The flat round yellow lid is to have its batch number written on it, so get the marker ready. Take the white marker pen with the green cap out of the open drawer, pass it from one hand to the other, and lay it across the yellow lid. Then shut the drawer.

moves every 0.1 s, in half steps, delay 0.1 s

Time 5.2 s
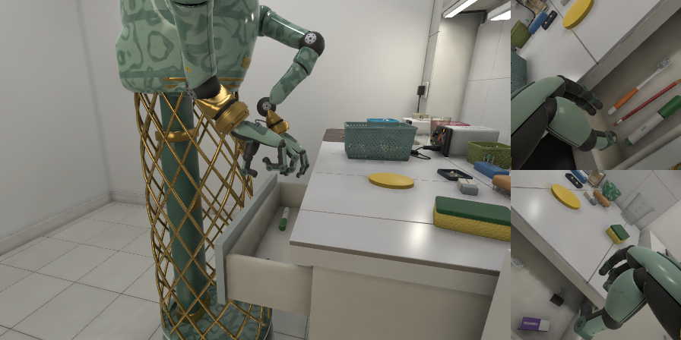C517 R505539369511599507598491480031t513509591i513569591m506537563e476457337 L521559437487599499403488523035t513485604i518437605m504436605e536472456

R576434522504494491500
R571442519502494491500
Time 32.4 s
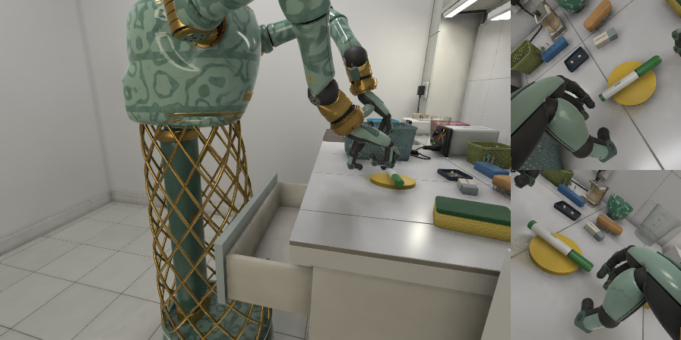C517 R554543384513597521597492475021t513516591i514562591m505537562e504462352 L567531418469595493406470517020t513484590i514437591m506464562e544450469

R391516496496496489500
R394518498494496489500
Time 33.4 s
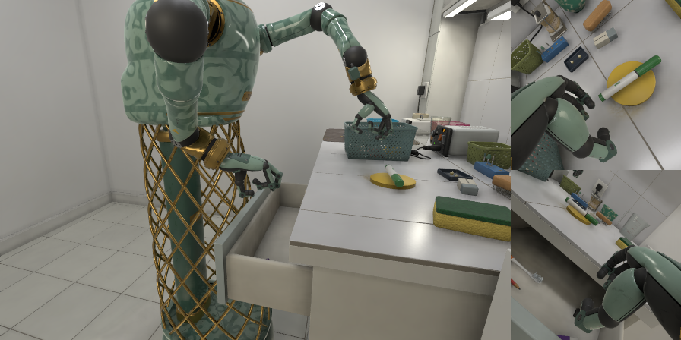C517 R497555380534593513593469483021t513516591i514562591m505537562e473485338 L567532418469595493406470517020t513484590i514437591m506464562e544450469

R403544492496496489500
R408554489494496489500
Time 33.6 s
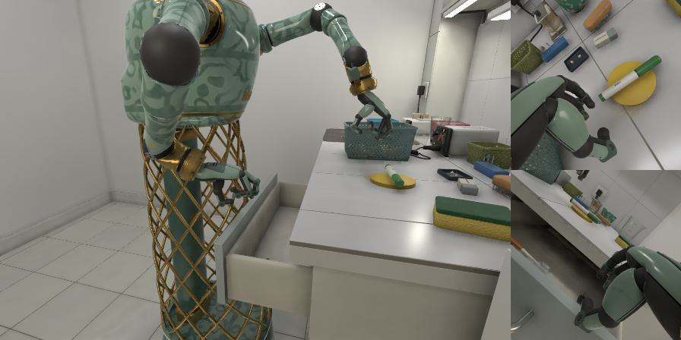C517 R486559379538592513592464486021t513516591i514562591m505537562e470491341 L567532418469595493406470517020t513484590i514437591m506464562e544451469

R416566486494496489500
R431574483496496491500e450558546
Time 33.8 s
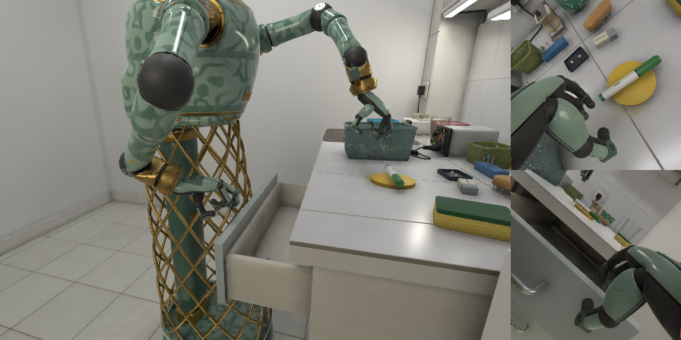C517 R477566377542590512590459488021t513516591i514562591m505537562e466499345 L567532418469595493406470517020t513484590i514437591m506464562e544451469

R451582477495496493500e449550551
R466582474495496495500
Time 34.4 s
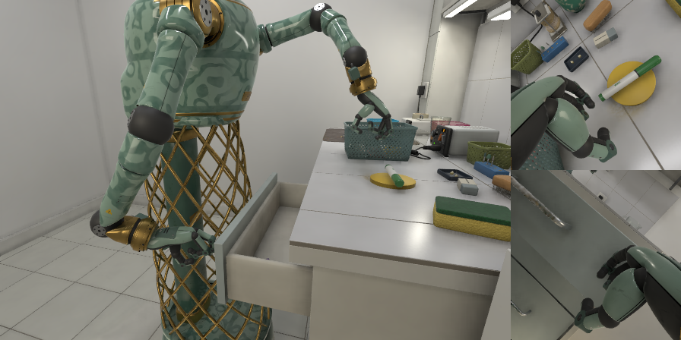C517 R468588370550586511587451492021t513516591i514562591m505537562e452516364 L567532418469595493406470517020t513484590i514437591m506464562e544451469

hold
R504502499
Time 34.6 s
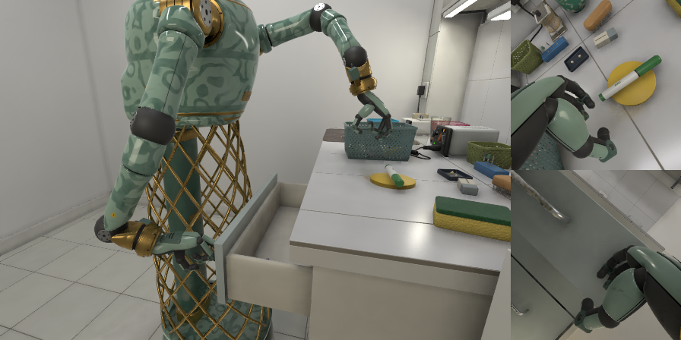C517 R470589369550586510587451493021t513516591i514562591m505537562e452517365 L567532418469595493406470517020t513484590i514437591m506464562e544451469

hold
hold
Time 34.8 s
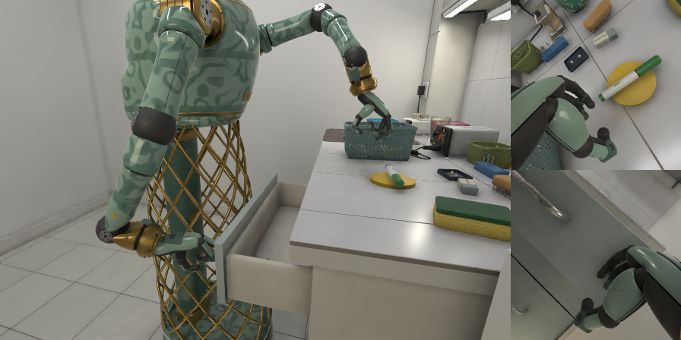C517 R471589369549586510587451493021t513516591i514562591m505537562e452517365 L567532418469595493406470517020t513484590i514437591m506464562e544451469

R514500497
R529500492500502500500
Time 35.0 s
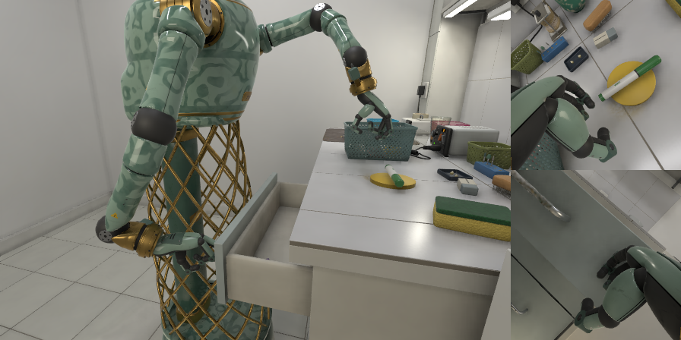C517 R471589368549586510587451493021t513516591i514562591m505537562e452517365 L567532418469595493406470517020t513484590i514437591m506464562e544451469

R539500490500504498500
R546500487497506496500
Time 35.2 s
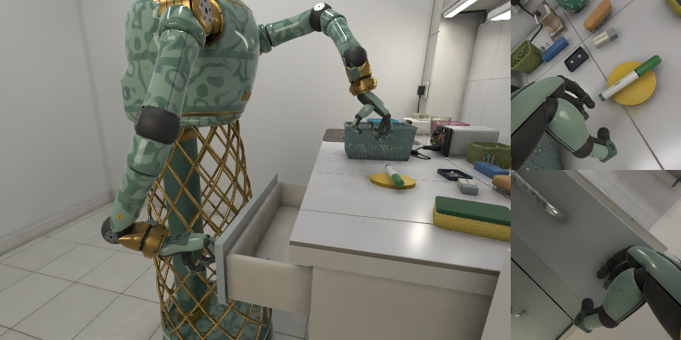C517 R475589367550586509587451492021t513516591i514561591m505537562e455516364 L567532418469595493406470517020t513484590i514437591m506464562e544451469

R558500485497506496500
R568500481497508496500i499502501
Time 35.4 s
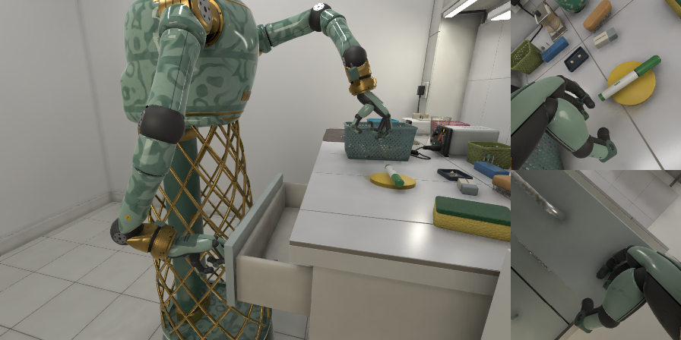C517 R480589366551586507586450491020t513516591i514561591m505537562e457516362 L566531418469595493406470517020t513484590i514437591m506464562e544451469

R577500479497510494500i499503501
R585500477497512494500
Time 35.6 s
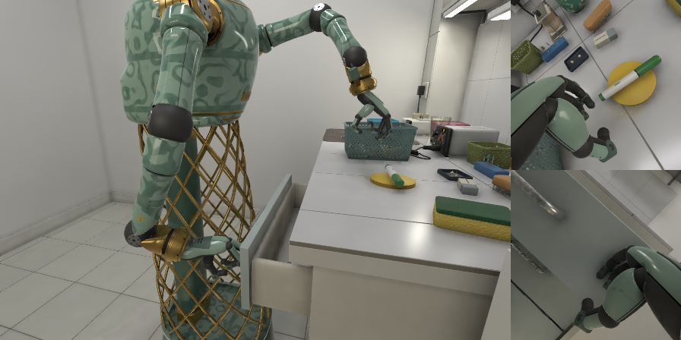C517 R488589364552585505585448489020t513516591i514561591m505537562e461515361 L567532418469595493406470517020t513484590i514437591m506464562e544451469

R585500477497512494500i499504501
R577500479495510497500
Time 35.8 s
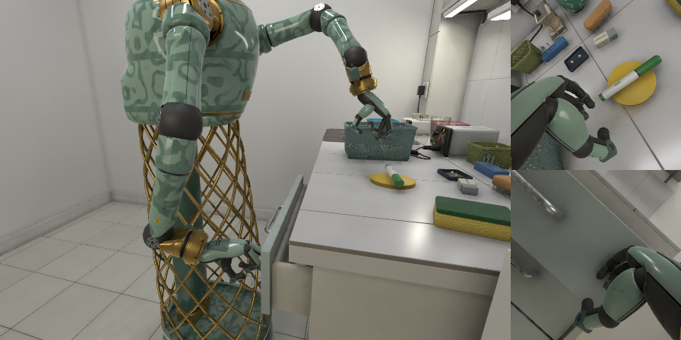C517 R495590362554584503584447486020t513516591i514561591m505537562e465515360 L567532418469595493406470517020t513484590i514437591m506464562e544451469

R566500481495510497500i499505501
R554500485497508496500
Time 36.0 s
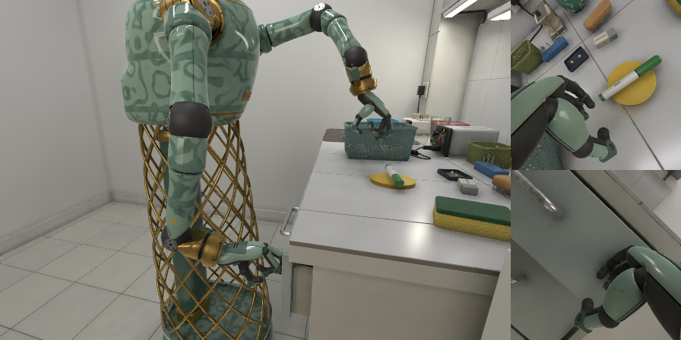C517 R505590359555583499582445484021t513516591i514562592m505537562e469514360 L567532418469595493406470517020t513484590i514437591m506464562e544451469

R547498489497506496500
R539498490498506498500
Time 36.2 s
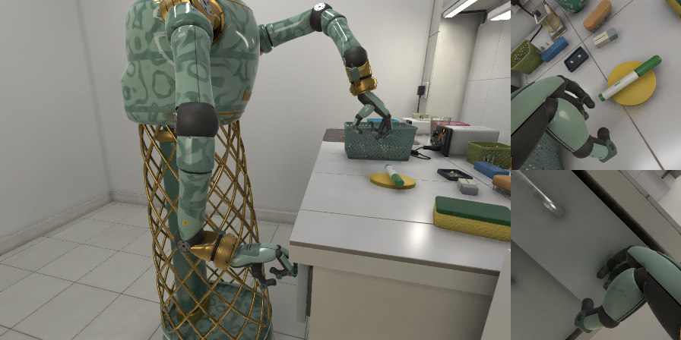C517 R511590357557582496581444482021t513516591i514562592m505537562e471515361 L567532418469595493406470517020t513484590i514437591m506464562e544451469

R533498492500504498500
R527500493500504498500
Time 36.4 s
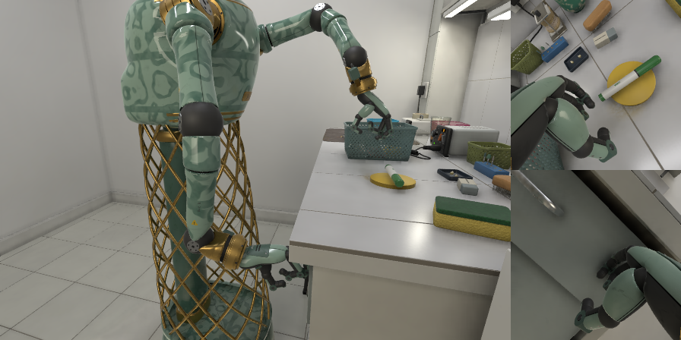C517 R515590356557582495580443481021t513516591i513563592m505537562e473515361 L567532418469595493406470517020t513484590i514437591m506464562e544451469

R523500493
R518500499498502500500i500499500
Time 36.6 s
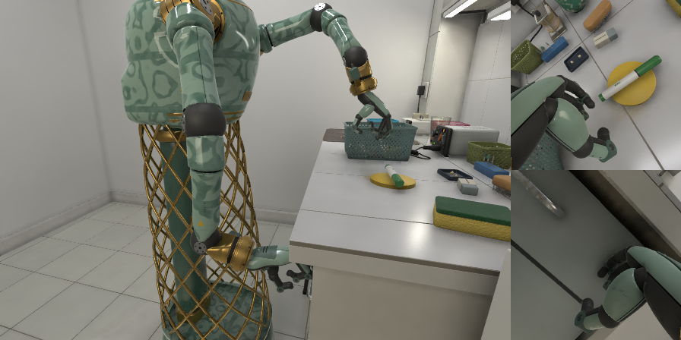C517 R518590355558582494579442479023t513516591i513565592m505537562e474515362 L567532418469595493406470517020t513484590i514437591m506464562e544451469

R508498500i500498499
R500498502i500499500
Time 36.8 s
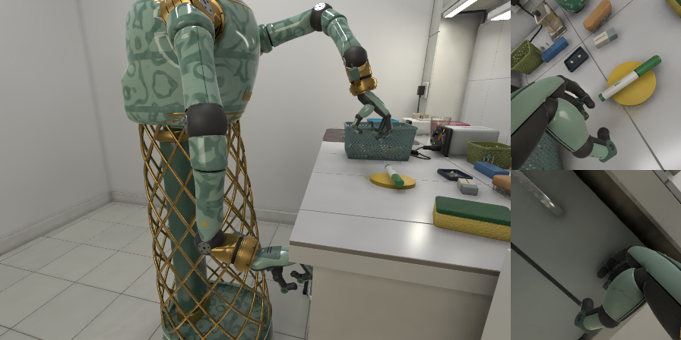C517 R519590354558581493579442479022t513516591i513564592m505537562e475515362 L567532418469595493406470517020t513484590i514437591m506464562e544451469

R479500508500500500500e485502497
R454500517
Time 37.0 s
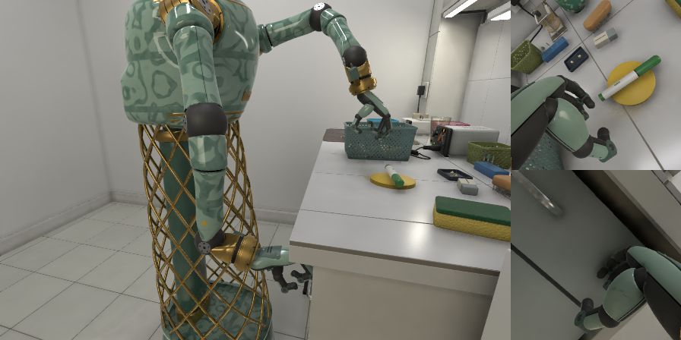C517 R519590354558581493579442479021t513516591i514563592m505537562e475515362 L567532418469595493406470517020t513484590i514437591m506464562e544451469

R437494520
R431490521
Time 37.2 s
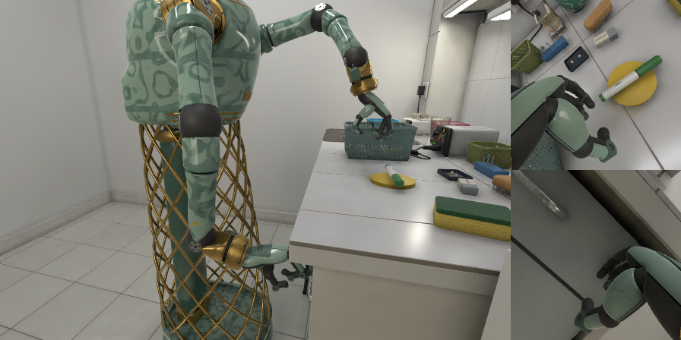C517 R514590356558581493579442479021t513516591i513563592m505537562e472515362 L567532418469595493406470517020t513484590i514437591m506464562e544451469

R437490520
R450492516
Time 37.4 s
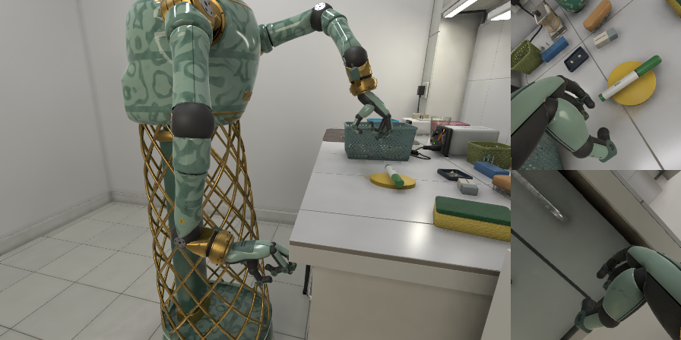C517 R508589358558581493579442479021t513516591i513563592m505537562e470515360 L567532418469595493406470517020t513484590i514437591m506464562e544450469

R471496510
hold
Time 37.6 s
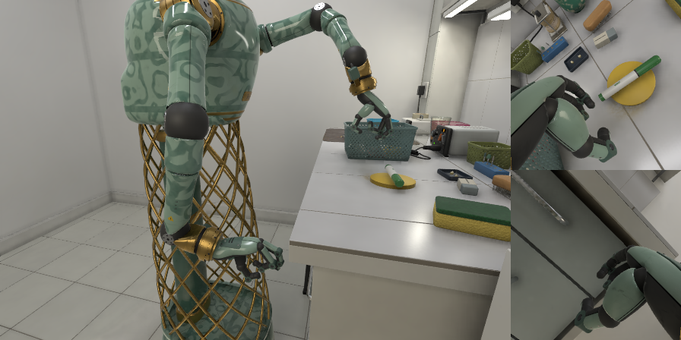C517 R501588360558581493579442479021t513516591i513563592m505537562e468515360 L566532418469595493406470517020t513484590i514437591m506464562e544451469

hold
hold
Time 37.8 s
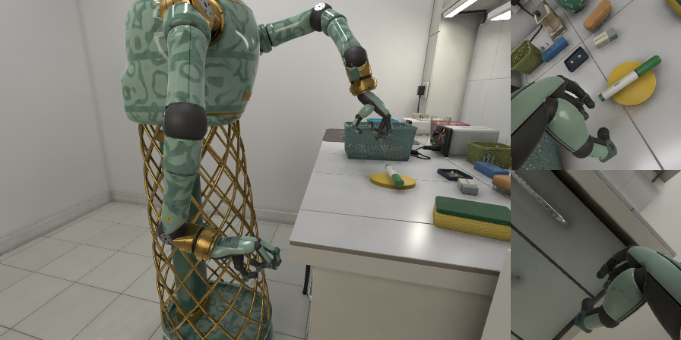C517 R501588360558581493579442479021t513516591i513563592m505537562e467515360 L567532418469595493406470517020t513484590i514437591m506464562e544451469

hold
hold
